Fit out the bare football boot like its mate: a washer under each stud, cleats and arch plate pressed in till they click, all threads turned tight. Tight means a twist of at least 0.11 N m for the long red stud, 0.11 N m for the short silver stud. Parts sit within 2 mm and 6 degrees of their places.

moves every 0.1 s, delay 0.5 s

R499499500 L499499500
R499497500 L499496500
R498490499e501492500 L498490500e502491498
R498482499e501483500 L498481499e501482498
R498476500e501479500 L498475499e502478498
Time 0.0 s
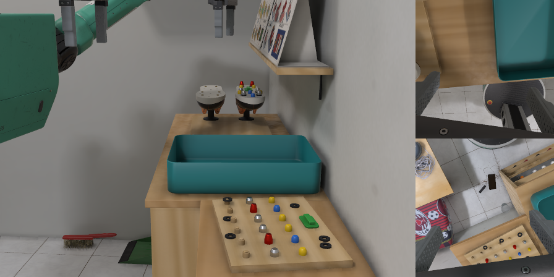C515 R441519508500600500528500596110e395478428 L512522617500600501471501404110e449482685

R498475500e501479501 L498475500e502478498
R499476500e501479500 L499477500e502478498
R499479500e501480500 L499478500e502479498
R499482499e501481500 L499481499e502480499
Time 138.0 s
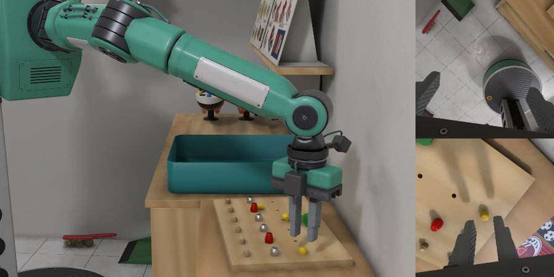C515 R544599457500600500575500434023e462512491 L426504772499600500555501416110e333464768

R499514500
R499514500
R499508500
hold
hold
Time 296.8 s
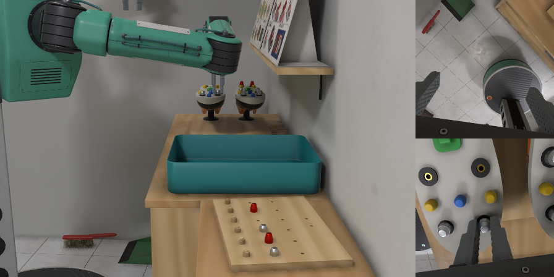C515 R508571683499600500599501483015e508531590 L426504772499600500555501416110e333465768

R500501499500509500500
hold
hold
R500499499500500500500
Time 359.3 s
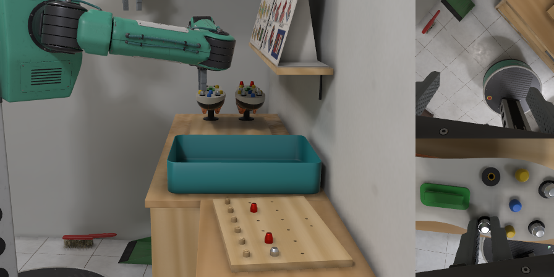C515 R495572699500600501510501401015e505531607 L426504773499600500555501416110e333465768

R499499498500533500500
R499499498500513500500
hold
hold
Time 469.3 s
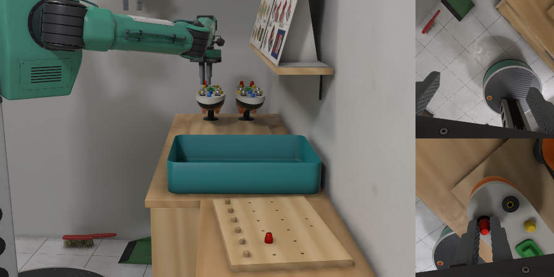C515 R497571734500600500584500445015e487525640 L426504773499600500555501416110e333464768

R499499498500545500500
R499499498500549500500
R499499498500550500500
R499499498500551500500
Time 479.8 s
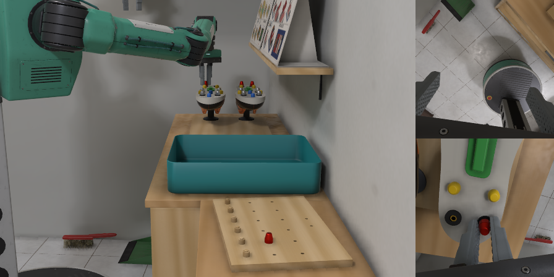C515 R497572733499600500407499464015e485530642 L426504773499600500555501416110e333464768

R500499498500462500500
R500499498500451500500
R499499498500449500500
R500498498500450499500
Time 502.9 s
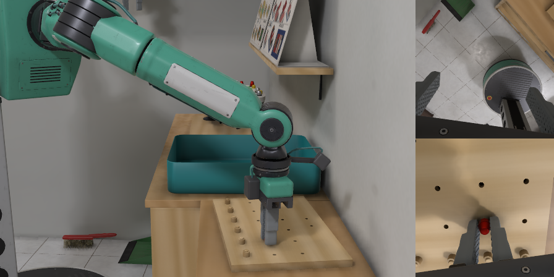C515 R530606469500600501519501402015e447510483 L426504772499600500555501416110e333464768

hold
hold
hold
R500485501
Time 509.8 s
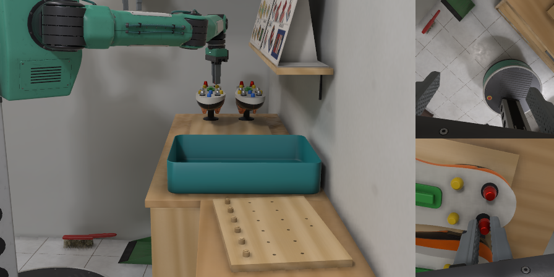C515 R507570734500600500464500593015e487518642 L426504773499600500555501416110e333464768

R499500498500522500500
R499500498500545500500
R499500498500552500500
R499500498500552500500
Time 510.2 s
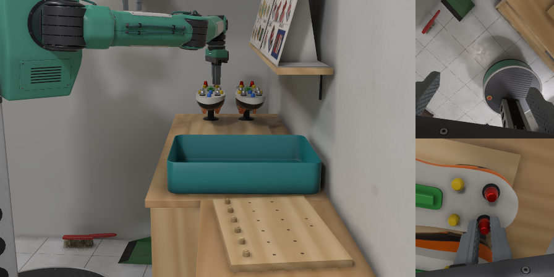C515 R507571734500600500464500593015e487519642 L426504773499600500555501416110e333464768

R499500498500553500500
R499500498501553500500
R499500499501553500500
R500500499500553500500
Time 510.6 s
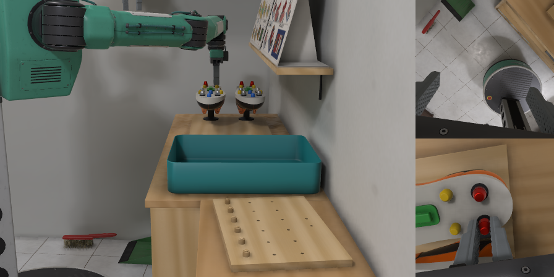C515 R507571734500600500517500599015e487519642 L426504773499600500555501416110e333464768

R500500499500553500500
R500500499501553500500
R500500499501553500500
R500500499500553500500e495507504
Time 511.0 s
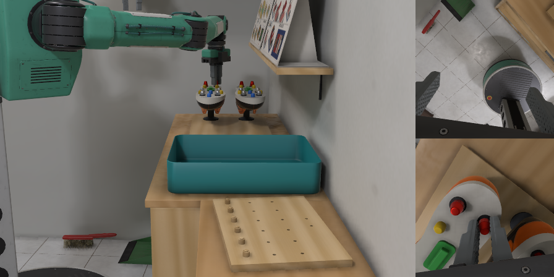C515 R507571733500600500583500556015e486519642 L426504773499600500555501416110e333464768

R500500499500553500500
R500500499501553500500
R500500499501553499500
R500500499500553499500
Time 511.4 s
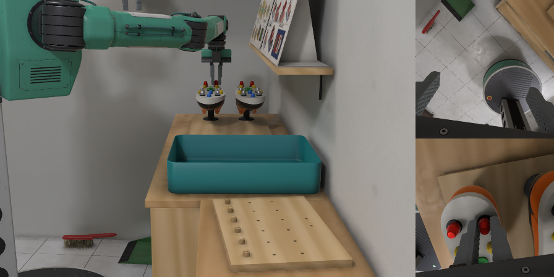C515 R507571733499600500598501480015e486520642 L426504773499600500555501416110e333464768

R500500499500553500500
R500500499500553500500
R500500499500553500500
R500500499500553500500
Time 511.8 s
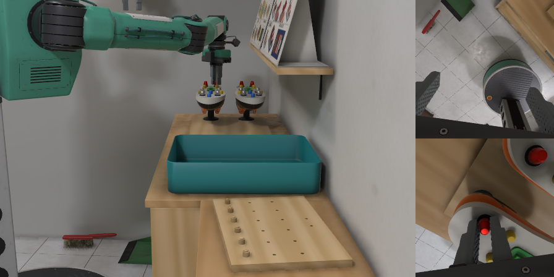C515 R507571733499600500554501416015e486522642 L426504773499600500555501416110e333464768

R500500498500553500500
R500500498500553500500
R500500498500553500500
R500500498500549500500
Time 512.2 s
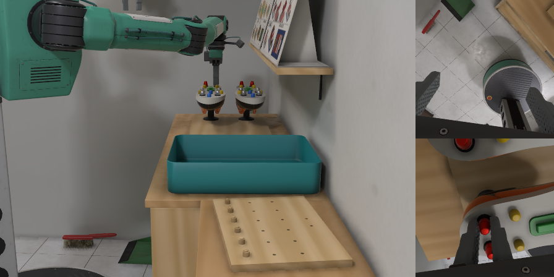C515 R507571734499600500477500403015e486523642 L426504773499600500555501416110e333464768

R500500498500531500500
hold
R500500498500502500500
hold
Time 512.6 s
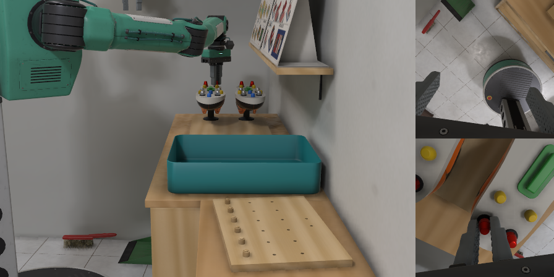C515 R507571734499600501414500449015e486524642 L426504773499600500555501416110e333464768

R500500498500500500510
R500500498500500500508
hold
hold
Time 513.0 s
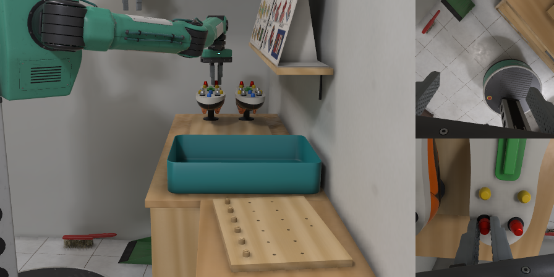C515 R507571734499600501403499475015e486524642 L426504773499600500555501416110e333464768

R499499498500496499500
R499499498500478500500
R500498498500459500500
R500498499500450500500
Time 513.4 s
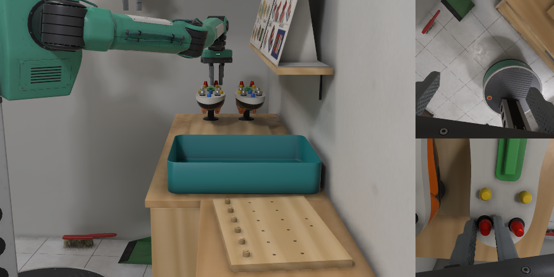C515 R507572734499600500403499475023e486524642 L426504773499600500555501416110e333464768

R499499499500449500500
R499499498500449500500
R499498498501448500500
R500498498501448500500
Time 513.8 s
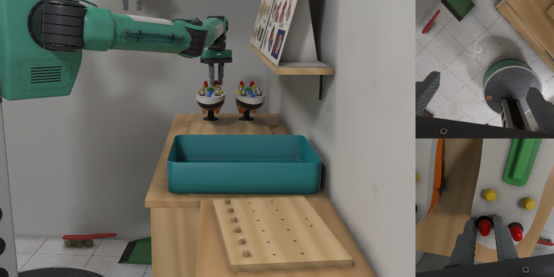C515 R507572734499600500412500453023e486524642 L426504773499600500555501416110e333464768

R500499498500449500500
R499499498500449500500
R499499499500448500500
R500499498500448500500e496502505
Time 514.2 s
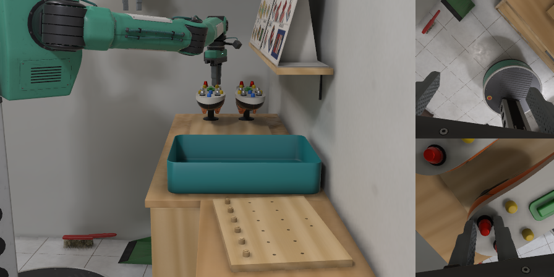C515 R507572734499600500481500402023e486522642 L426504773499600500555501416110e333464768

R499499498500448500500
R499499498500449500500
R500498498500449500500
R500499498500448500500
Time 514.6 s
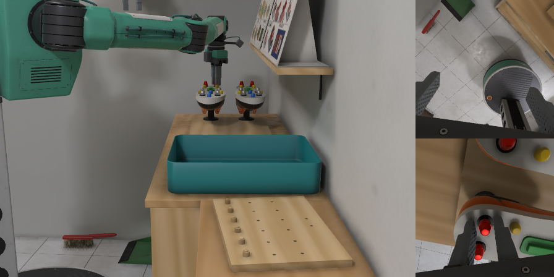C515 R507572734499600500556501417023e486521642 L426504773499600500555501416110e333464768

R500499498500448500500
R499499498500449500500
R499499498500449500500
R500498498500449500500
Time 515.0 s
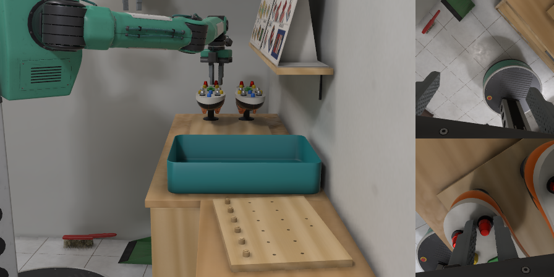C515 R507571734499600500598501482023e486521642 L426504773499600500555501416110e333464768

R500498499500448500500
R499499499500448500500
R499499498500449501500
R500499498500448501500
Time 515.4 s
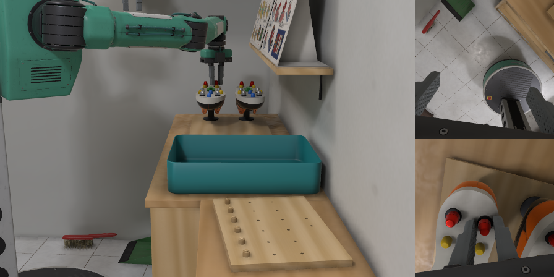C515 R507572733500600500582500558023e486520642 L426504773499600500555501416110e333464768

R500499498500448500500
R499499498500448500500
R499498498500452500500
R499499498500471500500
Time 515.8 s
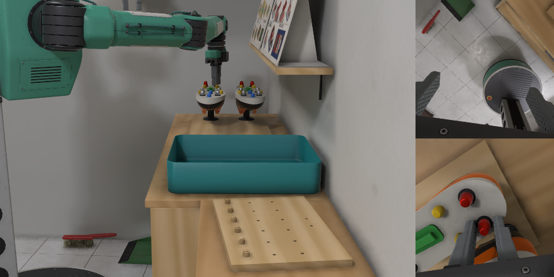C515 R507571734500600500516500599023e486519642 L426504773499600500555501416110e333464768

hold
R500499499500499500500
hold
R499499498
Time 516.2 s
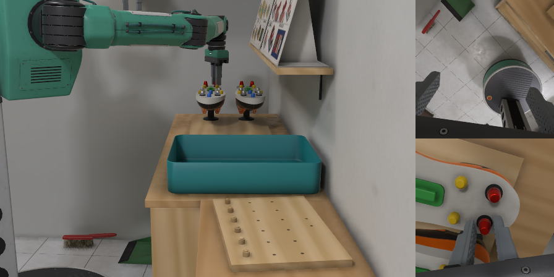C515 R507571734500600500442500581023e487518642 L426504773499600500555501416110e333464768

hold
hold
hold
hold
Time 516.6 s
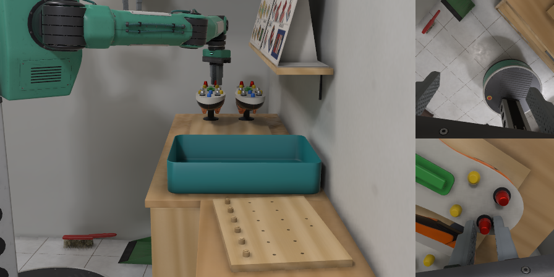C515 R507571734500600500435500576023e487518642 L426504773499600500555501416110e333464768

R500499497
R500499496
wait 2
R499498498500500500477
hold
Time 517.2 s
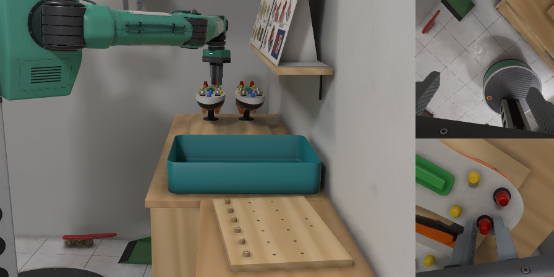C515 R507571733500600500436500576023e487518642 L426504773499600500555501416110e333464768

hold
hold
hold
R501499497500514499500
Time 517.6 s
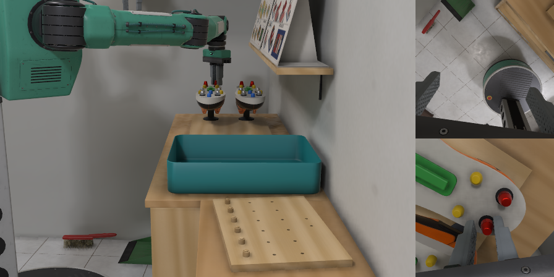C515 R507571733499600500436500576018e487518641 L426504773499600500555501416110e333464768

R501499497500535499500
R501499496500548500500e497506503
R501499496500552500500
R501499496500553500500
R501499496500552500500
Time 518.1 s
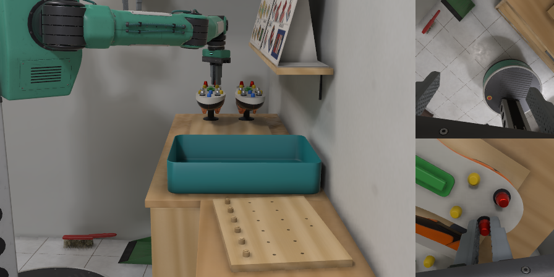C515 R507571733499600500438500578015e487518641 L426504773499600500555501416110e333464768

R501499496500552500500
R501499496500553500500
R501499496500553500500
R501499495499552500500
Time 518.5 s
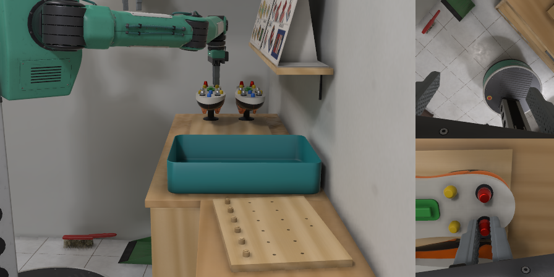C515 R507571734499600500504500600015e487520641 L426504773499600500555500416110e333464768

R501499495499552500500
R501499495499553500500
R501498495499553500500
R500498495499552500500
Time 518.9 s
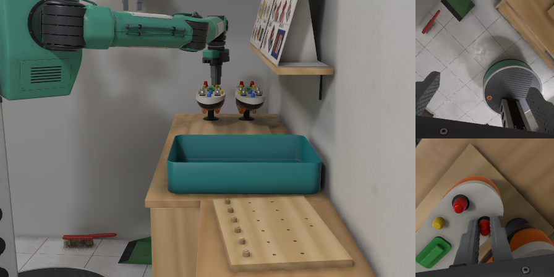C515 R507571734499600501574500567015e487520641 L426504773499600500555501416110e333464768

R500498495499552500500
R500498495500553500500
R500498495500553500500
R500498495499553501500
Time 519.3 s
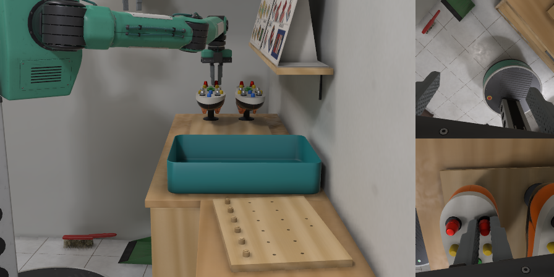C515 R507571734499600501600501495015e487521641 L426504773499600500555501416110e333464768

R500498496499553501500e494505505
R500498496499552500500e494506505
R500498496500543500500
R500498496500529500500
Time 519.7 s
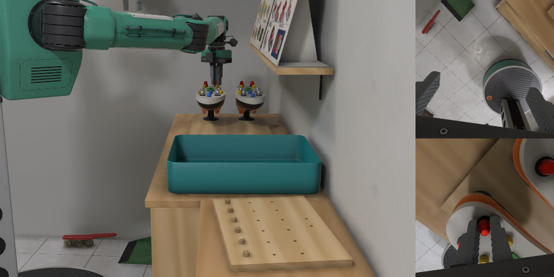C515 R507572734500600501566501425015e487521641 L426504773499600500555501416110e333464768

R500498496500521500500
R500498496500518500500
R500498496500517500500
R500498496500517500500
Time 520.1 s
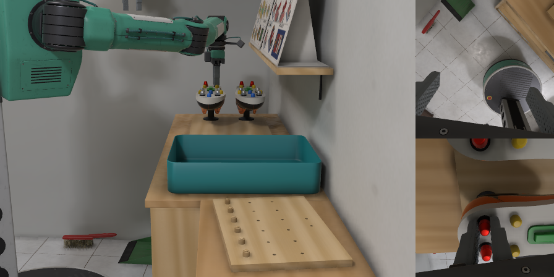C515 R507572734499600501495501400015e487523641 L426504773499600500555501416110e333464768

R500498496500527500500
R500498496500541500500
R500498496500550500500
R500498496500552500500
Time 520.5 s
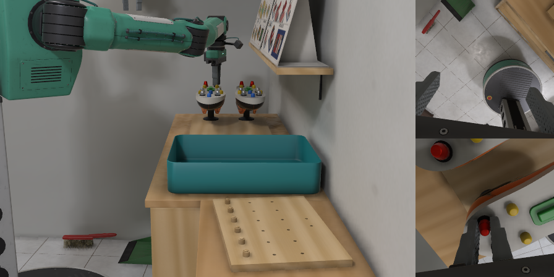C515 R507572733499600501464501407015e487524641 L426504773499600500555501416110e333464768

R500498497500538500500
R500498497500517500500
R500498497500505500500
hold
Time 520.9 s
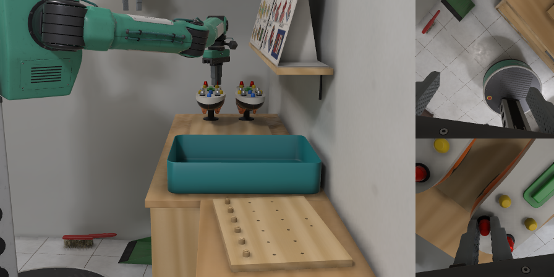C515 R507572733500600501424500435015e486524641 L426504773499600500555501416110e333464768

R500498496500500500510
R500498496500500500508
hold
R500499499500486500500
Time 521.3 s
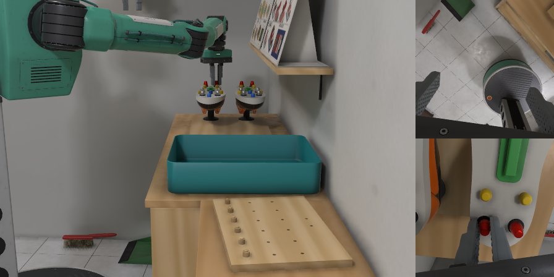C515 R507572733500600501403500474015e486525642 L426504773499600500555501416110e333464768

R499499499500465500500
R499499499500452500500
R500499498500449500500
R499498498500448500500
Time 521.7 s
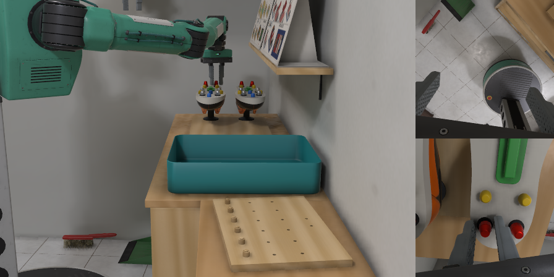C515 R507571733500600500403500474023e486525641 L426504772499600500555501416110e333464768

R499499498500448500500
R500499499500448500500
R500499499500448500500
R499498498500448500500
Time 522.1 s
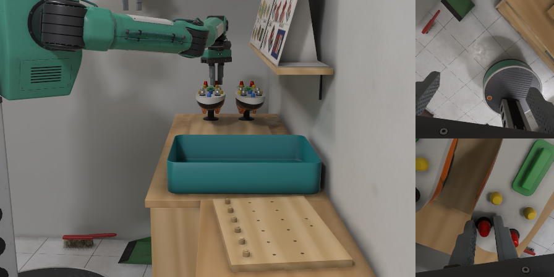C515 R507571733500600500431500428023e487523641 L426504773499600500555501416110e333464768

R499498498500449500500
R500499498500448500500
R499499498500448500500
R499499498500448500500
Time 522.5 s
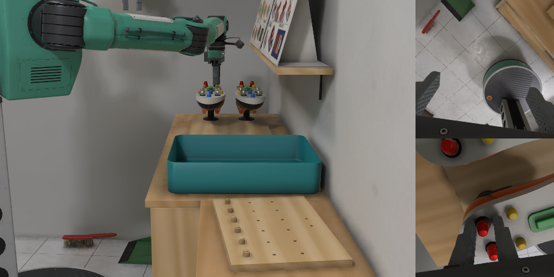C515 R507571733499600500504500400023e487522641 L426504773499600500555501416110e333464768

R499499498500449500500e497503503
R500499498500448500500
R499499498500448501500
R500499498500448500500
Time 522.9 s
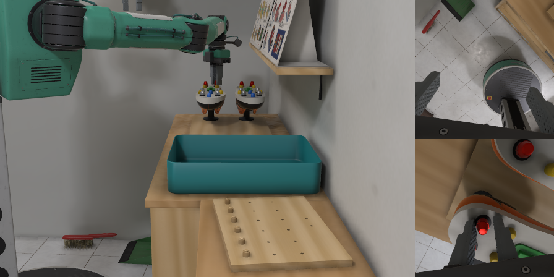C515 R507571733500600500567500426023e487521641 L426504773499600500555501416110e333464768

R499499499500449500500
R499499499500449500500
R500499498500448500500
R500498498500448500500
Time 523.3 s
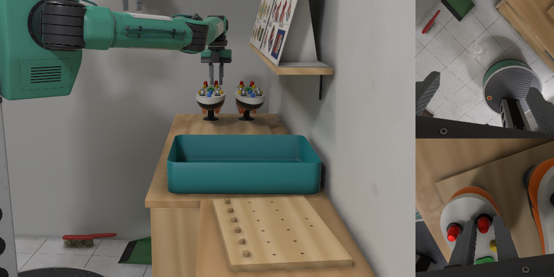C515 R507571733500600500600500506023e487521641 L426504773499600500555501416110e333464768

R499498499500448501500
R499499498500448500500
R500499498500448500500
R500499498500448500500
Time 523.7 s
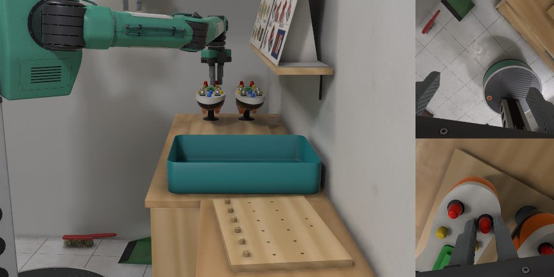C515 R507572733500600500566500575023e487520641 L426504773499600500555501416110e333464768

R499499499500449500500
R499499498500462500500
R499499498500484500500
hold
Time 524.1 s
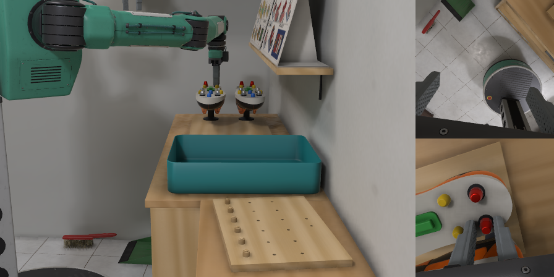C515 R507572733500600500492500600023e487519641 L426504773499600500555501416110e333464768

R500499498500500500500
hold
R499499498500500500477
hold
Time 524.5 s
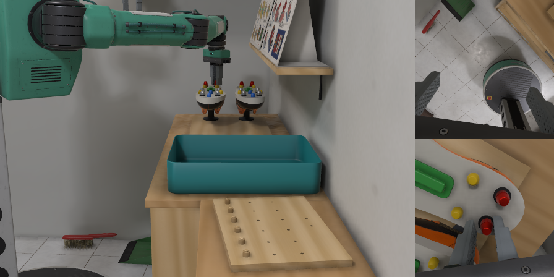C515 R507571733500600500434500575023e488518641 L426504773499600500555501416110e333464768

hold
hold
hold
R501499497500514500500
R501499497500536500500
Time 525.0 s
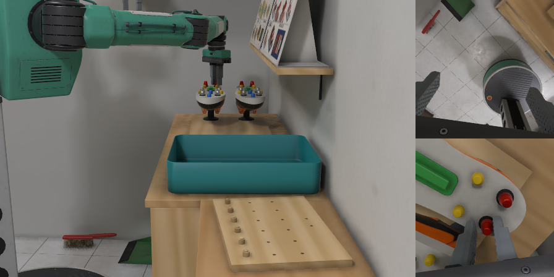C515 R507571733500600500433500575015e487518641 L425504773499600500555501416110e333464768

R501499497500549500500
R502499497500552500500
R502499496500552500500e497505504
R502499496500553499500e497506503
R502499496500553499500
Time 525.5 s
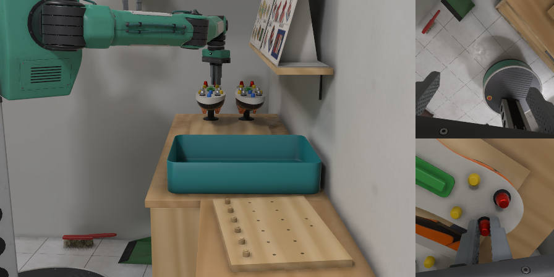C515 R507571733500600500446499584014e487518641 L426504773499600500555501416110e333464768

R502499496500553500500
R501499495500553500500
R501499495500553500500
R501499495499553500500
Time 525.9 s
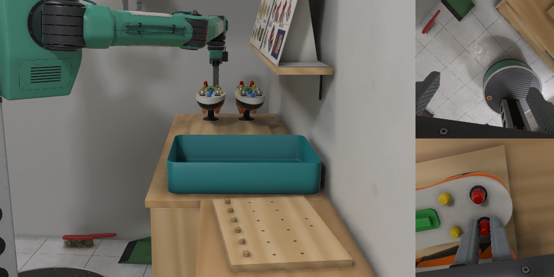C515 R507572734499600500521500598014e487520641 L425504773499600500555500416110e333464768

R501499495499553500500
R501499495499552500500
R501499495499552500500
R500499495499553500500
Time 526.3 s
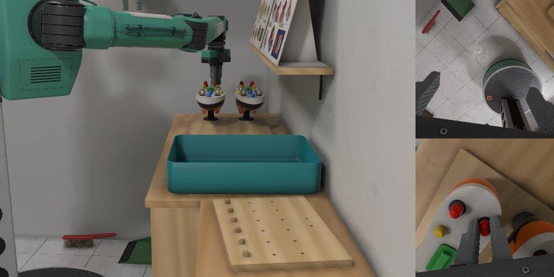C515 R507572734499600501579500561014e487520641 L426504773499600500555501416110e333464768

R500499495499553500500
R500499495499552500500
R500499495500553501500
R499499495500553501500
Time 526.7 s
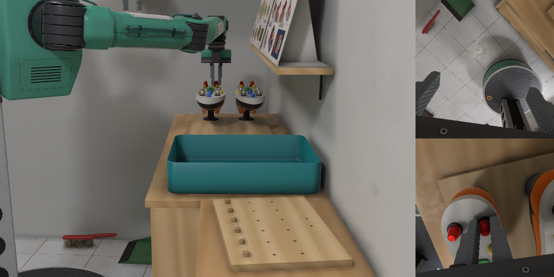C515 R507572734499600501597501477014e487521641 L426504773499600500555501416110e333464768

R499499495499552501500
R499499495499552501500
R499499496500553500500e496507505
R499499496500553500500
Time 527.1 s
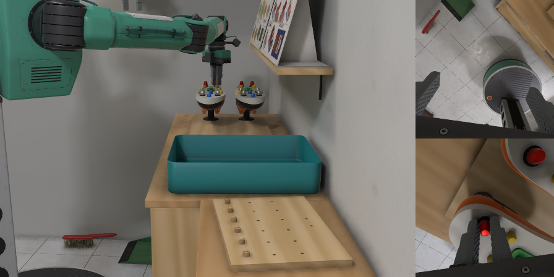C515 R507572734500600501551501414014e487522641 L426504773499600500555501416110e333464768

R499499496500553500500
R499499496500553500500
R499499497500552500500
R500499497500539500500
